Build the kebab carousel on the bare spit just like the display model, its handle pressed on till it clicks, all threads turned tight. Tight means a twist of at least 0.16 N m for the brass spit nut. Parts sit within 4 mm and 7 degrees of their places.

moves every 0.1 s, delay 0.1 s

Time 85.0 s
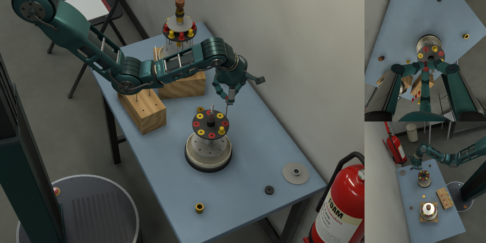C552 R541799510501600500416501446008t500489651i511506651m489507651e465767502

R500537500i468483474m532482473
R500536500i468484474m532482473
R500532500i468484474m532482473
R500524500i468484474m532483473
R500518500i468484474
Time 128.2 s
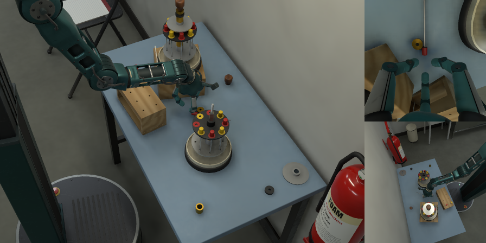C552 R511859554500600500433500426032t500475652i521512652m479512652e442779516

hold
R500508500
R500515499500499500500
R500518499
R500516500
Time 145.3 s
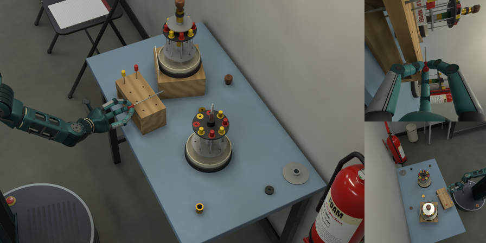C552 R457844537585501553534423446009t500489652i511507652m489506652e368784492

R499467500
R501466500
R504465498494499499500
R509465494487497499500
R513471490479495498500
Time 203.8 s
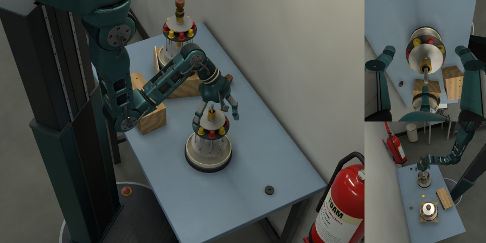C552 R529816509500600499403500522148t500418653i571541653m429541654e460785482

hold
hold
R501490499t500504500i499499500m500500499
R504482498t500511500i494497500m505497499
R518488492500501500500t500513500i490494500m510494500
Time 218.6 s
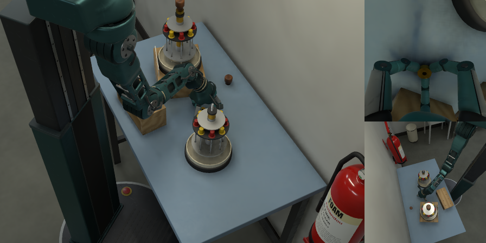C552 R524874556500600500401500484022t500479636i516509636m484509636e472794501

R501491500
R503483499m509494494
R511476495500501500500m509494494
R521473490499503500500m509494494
R534471484499505501500
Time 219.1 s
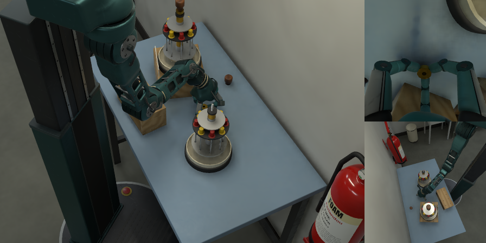C552 R527867555500600500401500485021t500479636i515509635m484509635e473794499

R543470480499506501500
R547471475498507501500
R547472471498508501500
R544473466499509501500
R541474462499511501500t500508495i491494494m509493494
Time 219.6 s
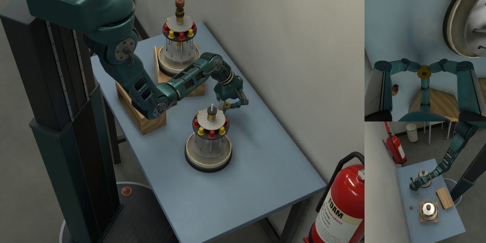C552 R547853544498600498400498496021t500479636i515509635m484509635e481793500

R537475458499512501500i491493494m509493494
R533476454499512500500i491493494m509493494
R527477450499512500500i491493494m509493494
R523477448499513501500i491493494m509493494
R518479445499513501500i491493493m509493494
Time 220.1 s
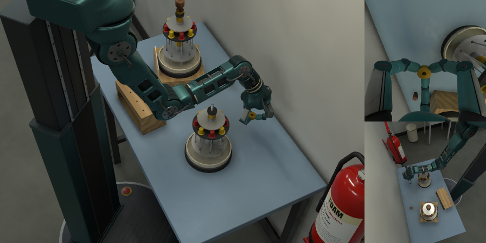C552 R565840521496600498401497517021t500480636i515509635m484509635e491790497

R514481443499512501500i491493493m508493494
R511482443499512500500i491493493m508493494
R510482442499511500500i492493494m508493494
R508483441499510500500i492493494m508493494
R506483441499509499500i492493494m508493494
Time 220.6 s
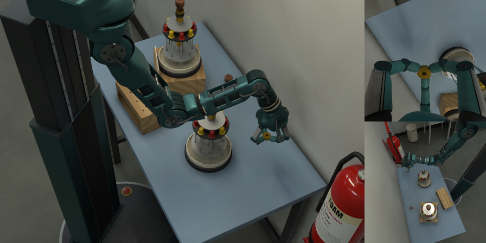C552 R573830491495600499408496538021t500480636i515509635m484509635e496789488

R506484442499508499500i492493494m508492494
R506483441500508499500i492493494m508492494
R506484441500507498500i492493494m508492494
R505484442500506498500i492492494m508492494
R505486448500505498500i492492494m508492494
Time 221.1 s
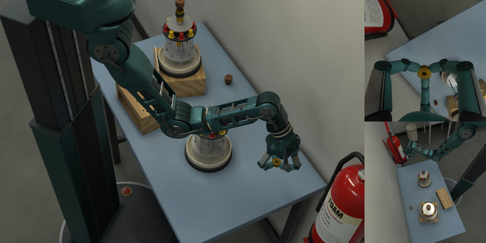C552 R576821460497600500414497552021t500480636i515509635m484509635e501786477

R504488456500504498500i492492494m508492494
R503491467500503498500i492492494m508492494
R503493478500502498500i492492494m508492494
R501496489i492492494m508492494
Ri492492494m508492494
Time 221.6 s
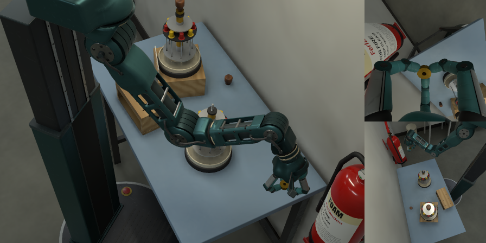C552 R578816439500600501418499557021t500480636i515509635m484509635e505783467

R500499500499500500500i492492494m508492495
Ri492492494m508492495
Ri492492494m508492494
Rt500508495i492492494m508492494
R500495500i492492494m508491494e501495500
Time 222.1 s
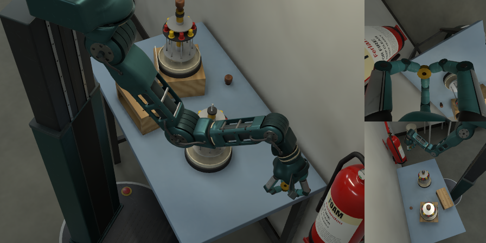C552 R578815438500600500418500557021t500480636i515509635m484509636e505783467

R500487500i493492494m508491494e500487500
R500479500i493492494m508491493e501479500
R500474500i493492494m508491493e501476499
R500472500i493492494m508491493e502476499
R500475500i493492494m507491494e501478499
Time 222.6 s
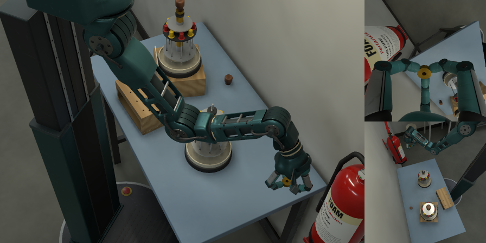C552 R578807438500600500418500557021t500480636i515509635m484509635e505775467

R500480500t500509494i493492494m507491494e500479500
R500485500i493492494m507491494e498480500
Ri493492494m507491494e498487501
Ri493492494m507491494
Rt500508495i493492494m507491494
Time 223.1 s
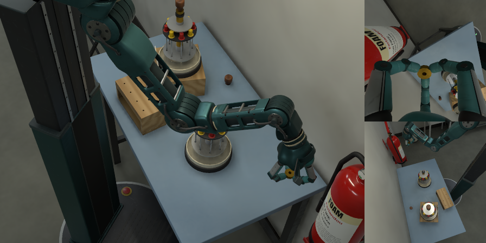C552 R578798438500600500418500557021t500480635i515509635m484509635e505765467

Ri493492494m507491494
Ri493492494m507491494
Ri493492494m507491494 B499500501
Ri493492494m507491494 B493500507
Ri493492495m507491494 B481500518
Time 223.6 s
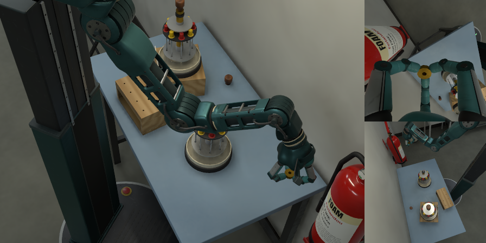C552 R578798439500600500418500557021t500480635i515509635m484509635e505765467

R498498502i493492495m507491494 B467499527
R495496504i493492495m507491494 B455499532
R494496504t500509495i493491494m507491494 B446499540
Ri493491494m507491494 B439499548
R498499500i493491494m507491494 B436499553
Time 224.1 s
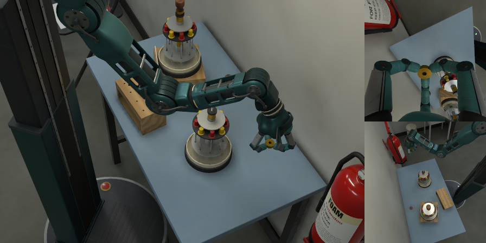C552 R564798467500600500410500544021t500480635i515509636m484509635e491765482

Ri493491494m507491494 B436499556
Rt500508495i493491494m507491494 B440499555
Ri493491494m507491494 B446499551
Ri493491494m507491494 B456500542
Rt500509495i493491494m507491494 B468500532
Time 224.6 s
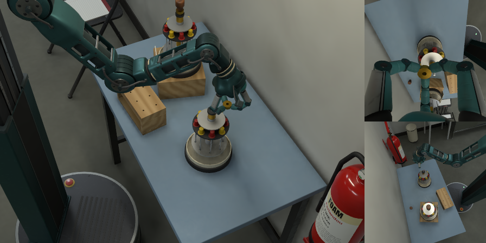C552 R536798502500600500403501526021t500480635i515509636m484509635e460765502

R504501498i493491494m507491494 B481501520
R505502498i493491494m507491494
R505502498t500508495i493491494m507491494
Ri493491494m506491494
Ri493491494m506491494
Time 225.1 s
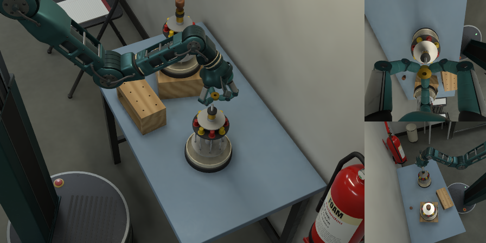C552 R530798508500600500402500522021t500480635i515509636m484509635e451765507

R498499500t500509495i493491494m506491494
Ri493491494m506491494
R499499500i493491494m506491494
Ri493491494m506491494
Ri494491494m506491495
